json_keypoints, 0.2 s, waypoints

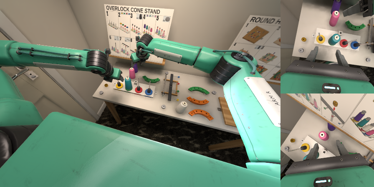R 664 196 163, 32 33 -89, 71 -71 -1, 62. L 482 270 175, 46 0 -89, 0 -100 0, 62. Base. Camera 125 22 589, 56 16 -81, 27 -96 0
{"right": {"points": [626.4, 156.3, 269.9, 635.3, 225.3, 163.8, 693.3, 167.0, 162.7]}, "left": {"points": [426.4, 269.9, 281.3, 482.1, 228.9, 175.0, 481.9, 311.0, 174.9]}, "base": [0.0, 0.0, 0.000]}

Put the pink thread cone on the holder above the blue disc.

{"right": {"points": [632.1, 207.2, 254.2, 656.5, 272.5, 148.3, 700.5, 203.0, 147.5]}, "left": {"points": [413.3, 278.6, 294.3, 468.6, 237.8, 187.7, 468.4, 319.9, 187.8]}, "base": [0.0, -0.1, 0.000]}
